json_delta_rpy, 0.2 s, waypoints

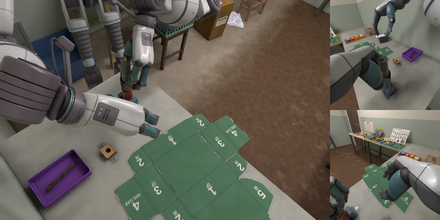R 750 -135 1038, -27 40 -88, 78 63 5, 50, tips 21 23 153, 30 93 155, 6 93 155. L 558 -75 961, -1 -42 -91, -100 8 -2, 33, tips 22 -29 153, 30 -83 155, 6 -82 154. Base. Camera 999 -250 1491, -44 35 -83, 49 86 11

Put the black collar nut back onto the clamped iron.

{"right": {"position": {"x": -0.9, "y": 0.2, "z": 0.7}, "thumb": {"thumb_x": 0.1, "thumb_y": -0.3, "thumb_z": 0.0}, "index": {"index_x": 0.0, "index_y": 0.7, "index_z": -0.3}, "middle": {"middle_x": 0.0, "middle_y": 0.1, "middle_z": 0.0}}, "left": {"position": {"x": 2.9, "y": 1.0, "z": -9.0}, "rotation": {"roll": -0.1, "pitch": -0.1, "yaw": -0.5}, "grip": 0.16, "thumb": {"thumb_x": 3.6, "thumb_y": -34.6, "thumb_z": -11.1}, "index": {"index_x": -0.6, "index_y": 24.1, "index_z": -7.9}, "middle": {"middle_x": 0.6, "middle_y": 10.9, "middle_z": -4.1}}, "base": {"forward": -0.2, "left": 0.2, "turn_left": 0.0}}
